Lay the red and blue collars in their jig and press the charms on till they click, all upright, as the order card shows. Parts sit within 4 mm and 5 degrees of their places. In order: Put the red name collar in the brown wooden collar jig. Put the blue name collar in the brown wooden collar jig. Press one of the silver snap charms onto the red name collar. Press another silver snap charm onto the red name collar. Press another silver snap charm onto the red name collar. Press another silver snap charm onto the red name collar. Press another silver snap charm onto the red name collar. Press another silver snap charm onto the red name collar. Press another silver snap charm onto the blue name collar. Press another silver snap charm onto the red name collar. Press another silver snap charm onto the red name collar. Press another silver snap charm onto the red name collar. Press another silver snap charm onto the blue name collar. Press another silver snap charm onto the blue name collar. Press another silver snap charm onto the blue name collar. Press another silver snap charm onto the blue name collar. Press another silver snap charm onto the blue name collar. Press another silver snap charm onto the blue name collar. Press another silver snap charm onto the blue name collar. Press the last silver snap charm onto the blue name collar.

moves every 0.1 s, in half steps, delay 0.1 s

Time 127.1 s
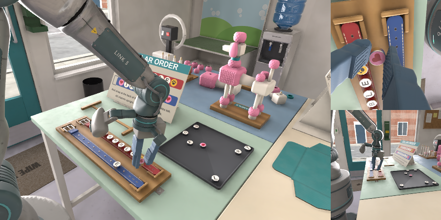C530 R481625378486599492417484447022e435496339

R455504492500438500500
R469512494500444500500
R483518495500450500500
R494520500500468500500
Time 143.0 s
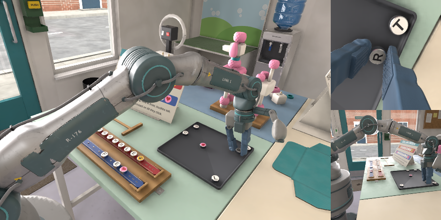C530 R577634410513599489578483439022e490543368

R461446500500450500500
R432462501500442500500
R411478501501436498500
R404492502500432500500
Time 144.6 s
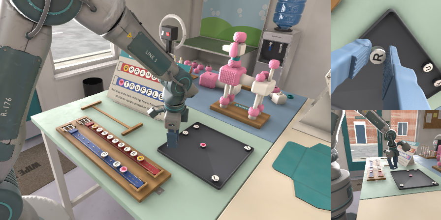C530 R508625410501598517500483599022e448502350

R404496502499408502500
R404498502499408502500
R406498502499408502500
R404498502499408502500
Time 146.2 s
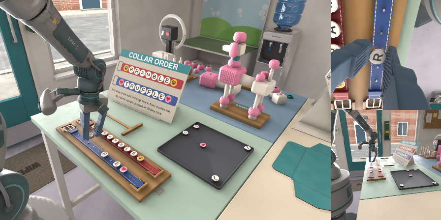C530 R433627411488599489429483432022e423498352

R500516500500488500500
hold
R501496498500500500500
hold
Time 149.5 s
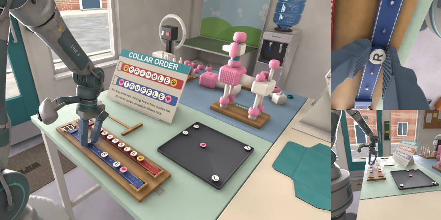C530 R433634411487598484435480427023e424500358

hold
R499494498
R499476496502502501500
R505458495502508501500
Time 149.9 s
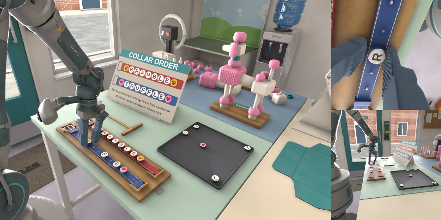C530 R432633411488598484435480427029e424499357

R544456499502522501500
R589468507502534501500
R619484511500542500500
R629494511500548500500
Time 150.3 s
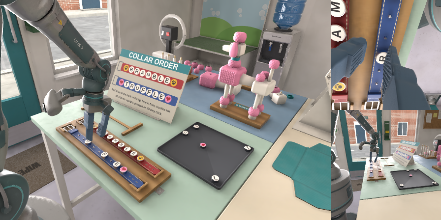C530 R445625412485598489423481439029e429499354

R633500512501554498500
R634500511501556498500
R634498511499558498500
R633498512499560496500
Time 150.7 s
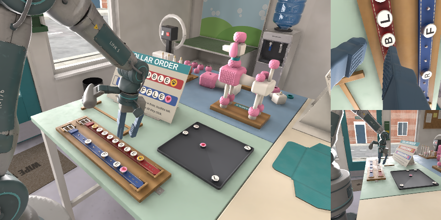C530 R472625415481598495406480474029e443503358

R633498512501562496500
R633498512501562496500
R633498512501560496500
R633500514501558498500
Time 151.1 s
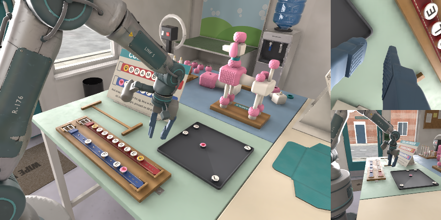C530 R501625417481598503403481517029e457510361

R633500514501556498500
R631500514499554498500
R623508514499552496500
R609518512501546496500
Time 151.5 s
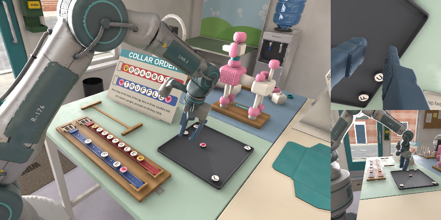C530 R529625420484598509418482554029e472521363

R566534507501538496500
R526542505501528496500
R499530502501516498500
hold
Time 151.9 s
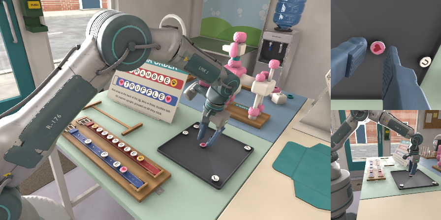C530 R541633422488598513434482573029e478527365

R498500499501500498500
hold
R498498501501502498500
R496492501500522500500
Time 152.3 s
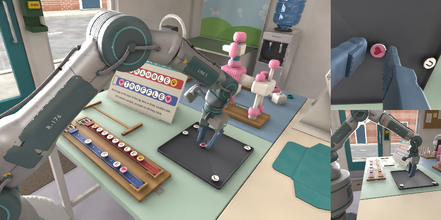C530 R541633422488598513434483574029e477526365

R498484499500544500500
R507480498500560500500
R518480496500568500500
R531486494500574500500
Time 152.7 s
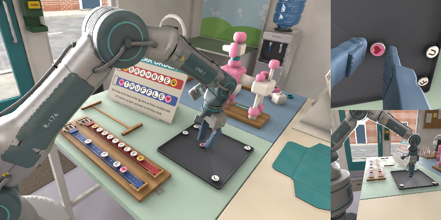C530 R542631422493599516463483591029e475523363

R541492494501578498500
R548496492501582498500
R552496491500586500500
R558496491500590500500
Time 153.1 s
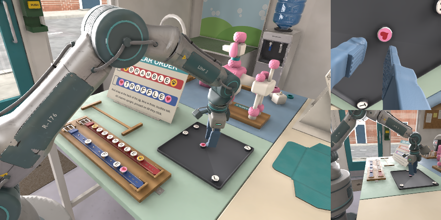C530 R551630420503599517519483597029e477525362

R560498491501592498500
R558498491501592498500
R558496491501592498500
R558496491499592498500
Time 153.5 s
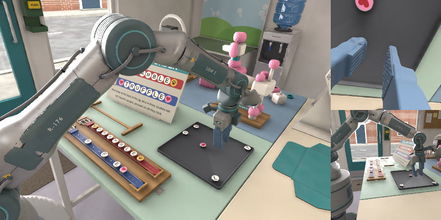C530 R564630418512599511575483564029e482530364

R558496491499590498500
R558498493499586498500
R558498493501584498500
R552498491500580500500
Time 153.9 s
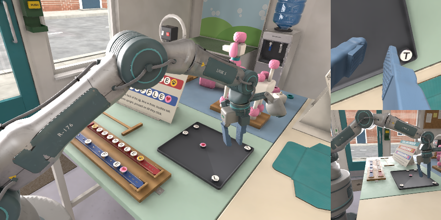C530 R577630417517599501598483505029e489541368

R546500491500574500500
R535506493498568499500
R522512495499560498500
R509514498499542498500
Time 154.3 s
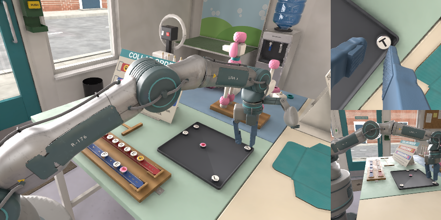C530 R586631415514599492587484454029e496557371

R500512500500524500500
R496508499500510500500
hold
hold
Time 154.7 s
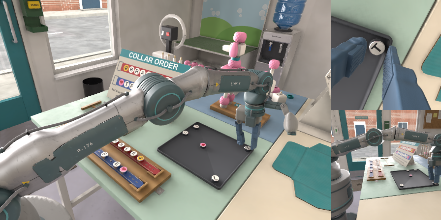C530 R588634415513599490579483441029e497561372

hold
hold
hold
R494496498
R492496500
